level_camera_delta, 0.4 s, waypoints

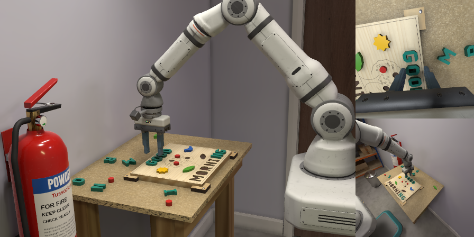R -96 524 1391, 0 100 0, -89 0 46, 41. Base. Camera 579, -1 29 96, 100 3 0

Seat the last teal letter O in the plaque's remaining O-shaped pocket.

R417488455500556500500 B500500500
